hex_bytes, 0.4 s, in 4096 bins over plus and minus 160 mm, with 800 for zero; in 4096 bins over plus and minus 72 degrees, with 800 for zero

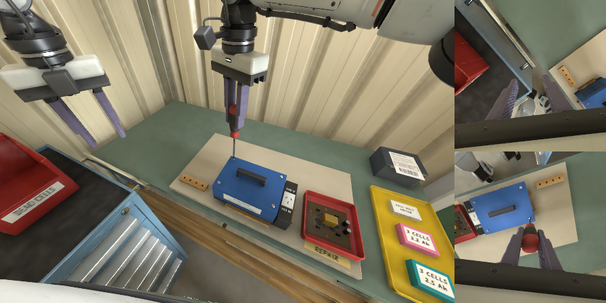R 21 236 357, 0 100 0, -63 0 77, 29. L -301 241 294, 0 100 0, 82 0 57, 53. Base. Head 8 45. Camera 497, 0 71 71, 100 0 0

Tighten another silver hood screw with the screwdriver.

7F38158028047FCD7DFFF80080080080080080094F800800800800800
